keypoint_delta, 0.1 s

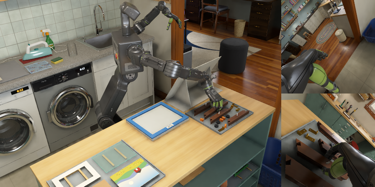R 434 1027 1525, 0 100 0, 66 0 -75, 28, tips 15 24 124, 24 67 125, 7 67 125, -10 40 66, -21 39 60. L 246 730 2342, 0 100 0, -97 0 -26, 96, tips 15 12 123, 21 -106 124, 4 -106 125, -13 -107 122, -28 -104 102. Base. Camera 1061, -3 50 86, 100 6 0

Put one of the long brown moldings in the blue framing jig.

R500500500511501487488501512t501515496i499494498m499493497r500500497l501500497 L500500500500500500500500500 B500500500
